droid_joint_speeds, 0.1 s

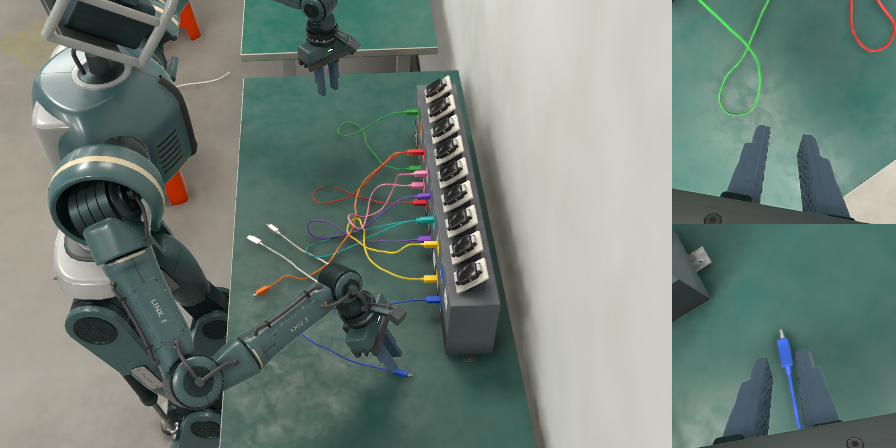R joints 28 42 -42 102 26 -80 58, 510 -278 48, 45 -14 -88, -31 -95 0, 21. L joints 80 78 -85 109 88 -82 -23, 411 374 178, 5 -7 -100, -82 -58 -1, 24. Torso joints 445. Base. Camera 408 -1256 1427, 0 69 -72, 100 -3 -2

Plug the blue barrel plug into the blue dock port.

[-0.03, -0.10, -0.04, -0.28, -0.10, 0.21, -0.03, 0.81, 0.00, 0.00, 0.00, 0.00, 0.00, 0.00, 0.00, 0.78, 0.000, 0.000, 0.000, 0.00]
